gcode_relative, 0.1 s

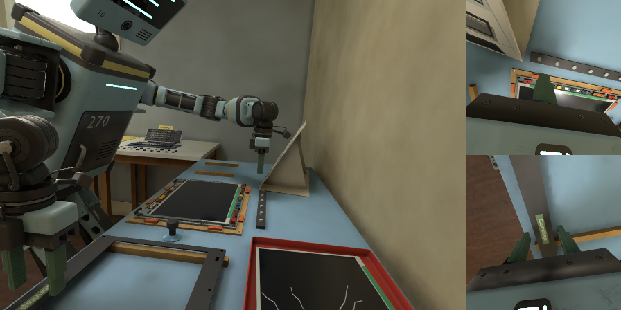R 302 -478 42, 0 0 -100, 100 1 0, 54. L 612 115 90, 0 0 -100, 0 -100 0, 0. Base. Camera 619 -767 311, -12 97 -19, 99 13 5

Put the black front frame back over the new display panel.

G4 P0
